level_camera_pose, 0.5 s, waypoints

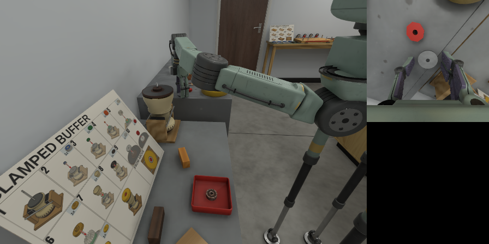R -23 351 878, 0 100 0, 45 0 -89, 62. Camera 470, -2 52 85, 100 4 0
R494588470500600500545500411062

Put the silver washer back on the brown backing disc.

R494588470500600500545500411021
